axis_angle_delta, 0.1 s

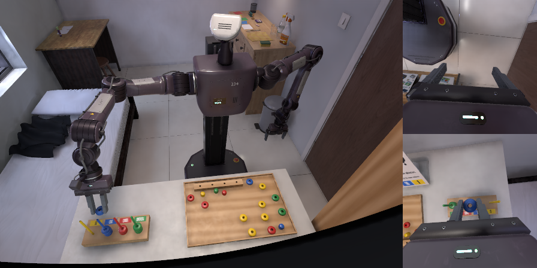R 604 -543 990, 50 -1 -87, -3 -100 -1, 31. L 53 379 644, 0 0 -100, 0 100 0, 110. Base. Camera 976 -221 1697, -70 8 -71, 12 99 -1

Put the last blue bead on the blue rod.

right position: 0.4 -2.7 -2.1; rotation: -0.86 -0.33 -0.39 0.3; gripper: 0.0
left position: 0.0 0.0 0.0
base: 0.0 0.0 0.0
